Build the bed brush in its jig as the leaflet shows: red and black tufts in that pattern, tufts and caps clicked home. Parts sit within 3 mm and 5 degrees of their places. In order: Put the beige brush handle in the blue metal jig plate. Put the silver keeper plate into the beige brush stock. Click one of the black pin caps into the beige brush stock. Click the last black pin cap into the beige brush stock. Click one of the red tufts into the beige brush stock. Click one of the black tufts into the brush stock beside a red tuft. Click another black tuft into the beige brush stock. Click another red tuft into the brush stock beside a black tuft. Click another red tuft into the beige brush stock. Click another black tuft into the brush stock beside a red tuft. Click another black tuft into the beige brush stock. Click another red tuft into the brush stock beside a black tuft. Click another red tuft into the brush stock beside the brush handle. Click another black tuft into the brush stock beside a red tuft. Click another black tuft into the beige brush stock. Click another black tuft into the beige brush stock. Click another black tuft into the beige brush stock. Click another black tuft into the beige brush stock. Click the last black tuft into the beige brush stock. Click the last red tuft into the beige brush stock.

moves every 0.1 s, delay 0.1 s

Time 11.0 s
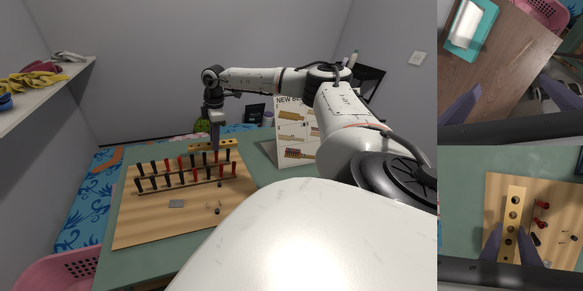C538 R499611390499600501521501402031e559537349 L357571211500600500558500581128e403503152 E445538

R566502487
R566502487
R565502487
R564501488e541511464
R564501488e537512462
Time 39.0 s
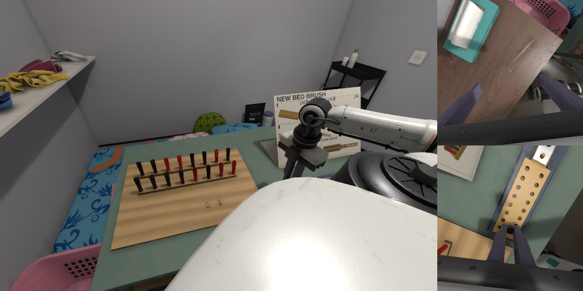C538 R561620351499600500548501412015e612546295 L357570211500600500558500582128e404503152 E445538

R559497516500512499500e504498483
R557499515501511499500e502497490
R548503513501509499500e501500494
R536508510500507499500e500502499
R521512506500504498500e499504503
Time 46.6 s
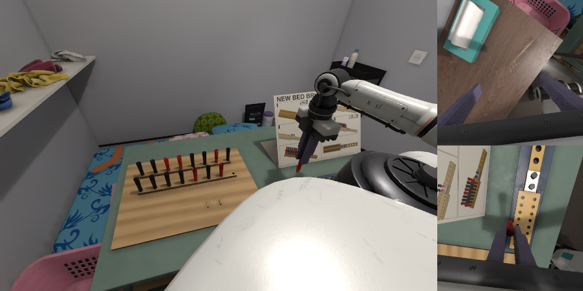C538 R574607364500600500524500403016e611547299 L357570211500600500558500581128e404503152 E445538

R527516495
R510516498
R502510500500500500500
Re500503499
hold
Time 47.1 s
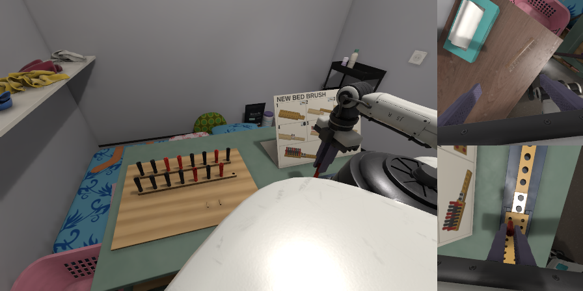C538 R588615362500600500524500403016e613548291 L357570211500600500558500582128e404503152 E445538

hold
R503500502500500500490
R505501503
R504503502
R501505500
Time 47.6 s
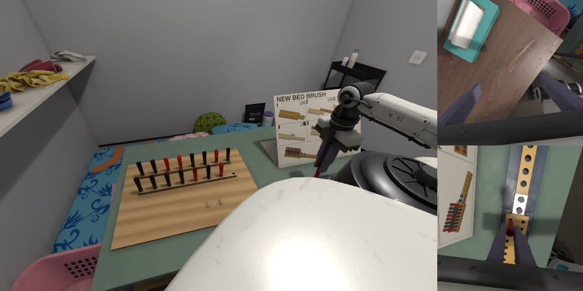C538 R589615363500600500524500403015e613548291 L357570211500600500558500582128e404503152 E445538

R500507500
R500508500
R500508500
R500508500e499505501
R500509500e499507500
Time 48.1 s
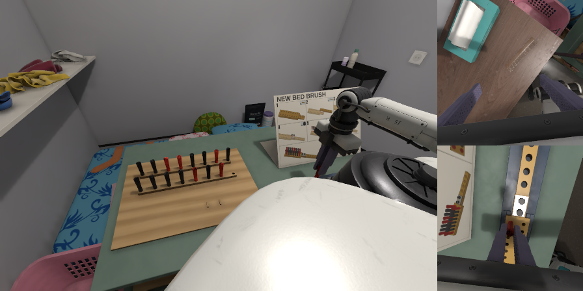C538 R589618363500600500524500403015e613549291 L357570211500600500558500581128e404503152 E445538

R500509500e500503499
Re500501500
hold
R500504500
R500500500
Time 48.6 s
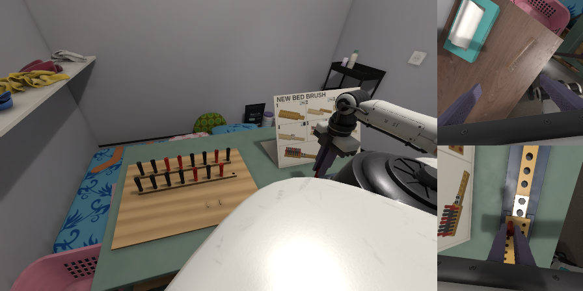C538 R589619363500600501524501403015e613550292 L357570211500600500558500581128e404503152 E445538

hold
hold
hold
R500499500500500500519
hold
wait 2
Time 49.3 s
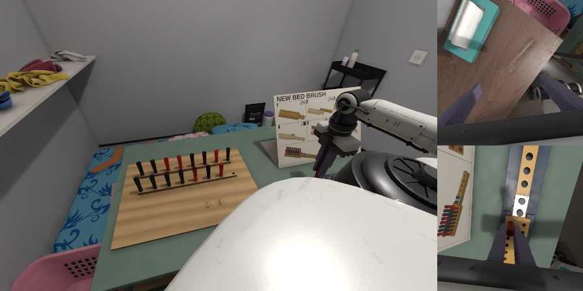C538 R589619362500600500524500403015e613549291 L357570211500600500558500582128e404503152 E445538

hold
hold
R500496501
R500487500
R497481500e500498501
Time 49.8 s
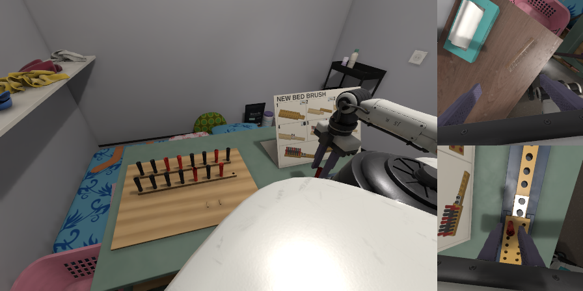C538 R589618363500600500524500403034e613549291 L357570211500600500558500581128e404503152 E445538

R494479500
R481482502
R462487502
R447491503e492499527
R441495504e488500534
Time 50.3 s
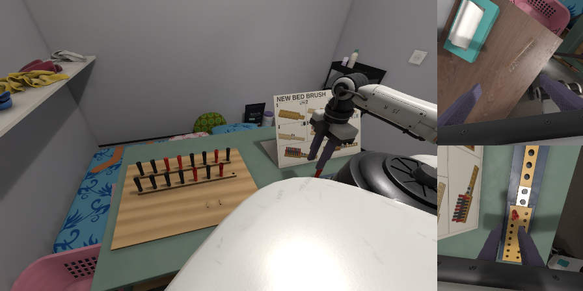C538 R580609363500600501524501403034e612546295 L357570211500600500558500582128e404503152 E445538

R438498504e485498537
R437499503e480496541
R437500504e476496542
R438501503
R438501504
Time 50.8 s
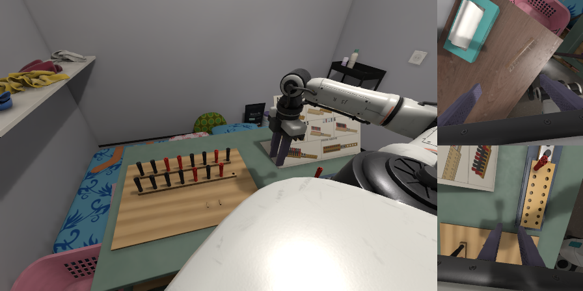C538 R546608366501600500524500403034e602546317 L357571211500600500558500581128e404503152 E445538

R437502504
R437503504
R438504504
R440505503
R445506503
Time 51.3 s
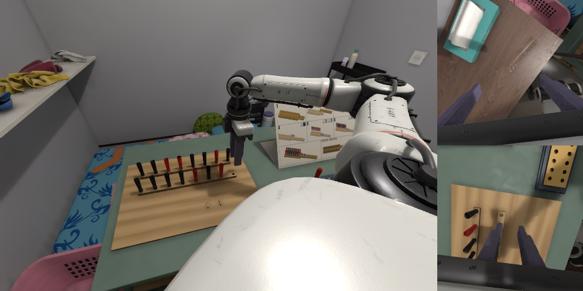C538 R511609368501600500524500403034e580540340 L357571211500600500558500582128e404503152 E445538

R456509503
R470512502
R485516501
R494520501
R499520501
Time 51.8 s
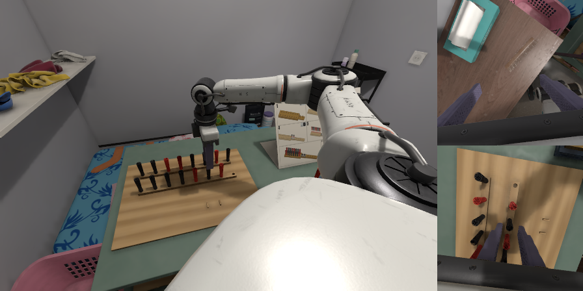C538 R490615369501600500524500403034e561539348 L357571211500600500558500581128e404503152 E445538

R500517501
R501512500
hold
hold
R500500500
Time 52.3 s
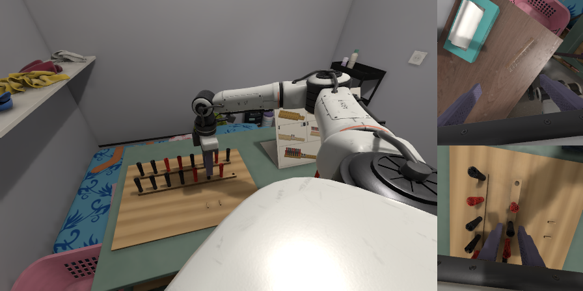C538 R490623369500600500524500403034e561540349 L357571211500600500558500581128e404503152 E445538

hold
R500500500500500500478
hold
hold
hold
hold
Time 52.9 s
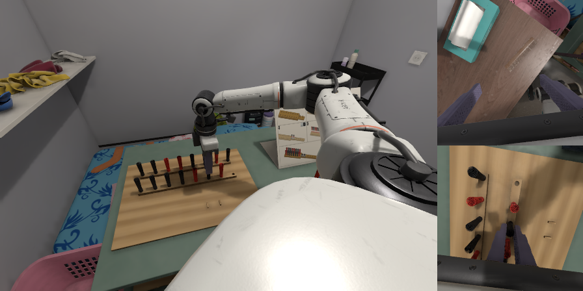C538 R490623369500600500524500403016e561540349 L357571211500600500558500582128e404503152 E445538

hold
R500495500
R500485500
R502470500
R506453500
R518449499
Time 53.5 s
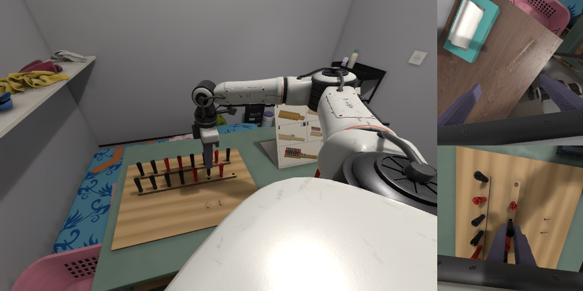C538 R491613369500600501524501403016e562539348 L357571211500600500558500582128e404503152 E445538

R533456497
R547472496
R558490495499500499500e545510475
R564502494e548515467
R565508494e547517462
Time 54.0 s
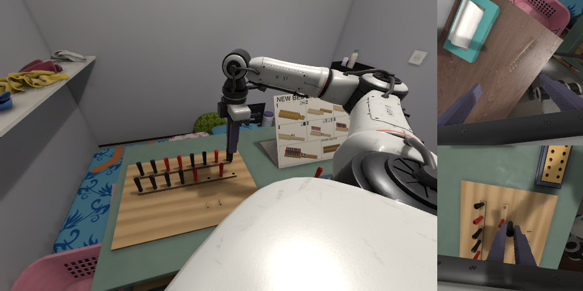C538 R514596367499600501524501403016e580539340 L357570211500600500558500582128e404503152 E445538

R565510494e541518460
R565511495e536515458
R564511494e533509455
R564511494e530501453
R564511495
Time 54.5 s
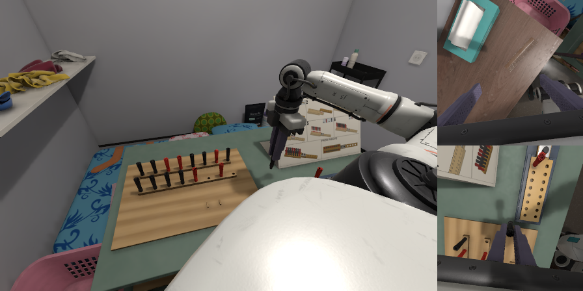C538 R549602364499600500524500403016e603548316 L357570211500600500558500581128e404503152 E445538

R563511495
R557513496e513503465
R548517496e509504471
R533518497e505504481
R516517499e502503491
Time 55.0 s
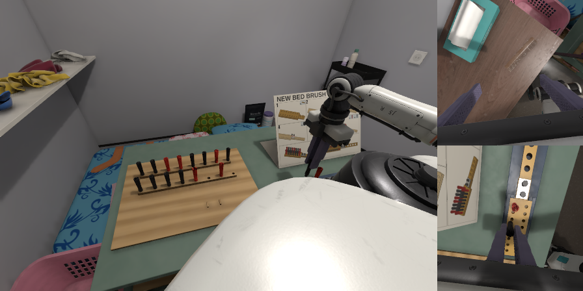C538 R580610361500600500524500403016e612548294 L357570211500600500558500582128e404503152 E445538

R505513500
R501506500
hold
hold
R502501501500500500490
R504502502
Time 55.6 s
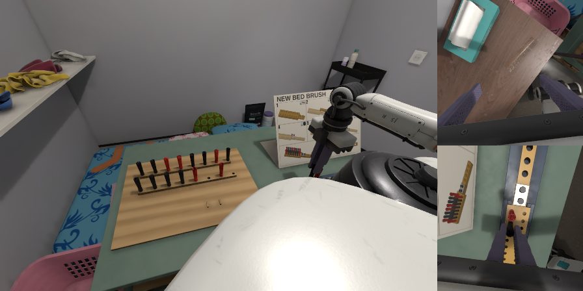C538 R582614361500600500524500403016e613549292 L357570211500600500558500582128e404503152 E445538

R503503502
R501504501
R500506500
R500508500
R500508500
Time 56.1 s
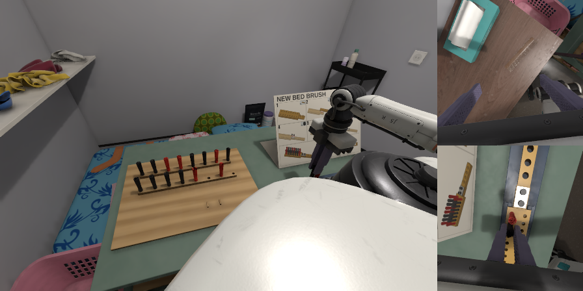C538 R584616361500600500524500403015e613549292 L357570211500600500558500581128e404503152 E445538

R500509500
R501509499
R501509500e500505498
hold
hold
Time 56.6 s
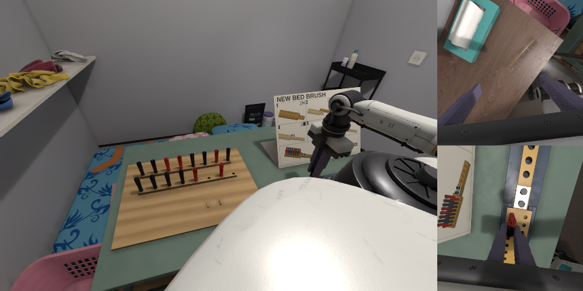C538 R584619362500600501524501403015e613550292 L357570211500600500558500581128e404503152 E445538

R501504500
R501500500
hold
hold
R500499500
